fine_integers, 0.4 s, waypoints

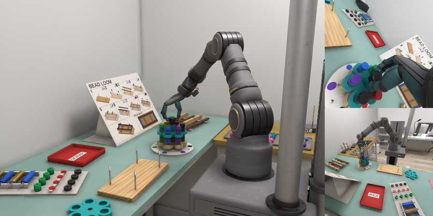R 443 -305 139, -1 -1 -100, 93 38 -1, 29, tips 13 18 104, 19 58 105, 4 60 105. Base. Camera -102 894 501, 43 -87 -23, -90 -44 -1
44279,-30529,13894,17495,26072,-192,2850,1267,1798,10436,1865,5820,10489,368,5997,10486,0,0,0

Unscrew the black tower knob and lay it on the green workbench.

44123,-30861,14090,5127,30945,-71,1328,1233,3197,10139,1762,5148,10318,371,5487,10385,19,-6,-3
